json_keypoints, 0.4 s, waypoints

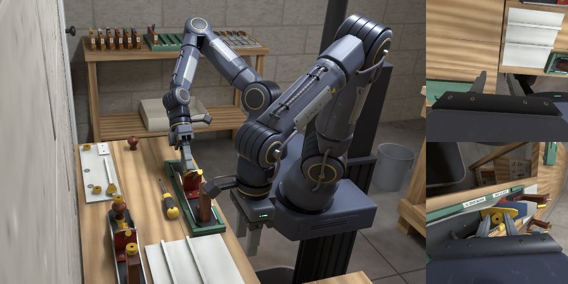R 351 -51 930, -1 71 -71, 6 70 71, 31. L 351 404 1030, 0 0 -100, 0 -100 0, 47. Base. Camera 651 1018 1612, -29 -83 -47, -95 30 6
{"right": {"points": [352.3, -136.5, 1014.7, 349.6, -69.3, 912.1, 352.6, -33.6, 947.9]}, "left": {"points": [350.9, 404.1, 1150.0, 351.4, 370.1, 1030.2, 351.3, 437.1, 1029.9]}, "base": [0.0, 0.0, 0.000]}

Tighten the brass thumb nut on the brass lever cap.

{"right": {"points": [352.9, -136.4, 1014.8, 351.1, -58.6, 922.9, 351.6, -44.5, 937.0]}, "left": {"points": [350.9, 404.2, 1150.0, 351.4, 370.1, 1030.2, 351.3, 437.2, 1029.9]}, "base": [0.0, 0.2, 0.000]}
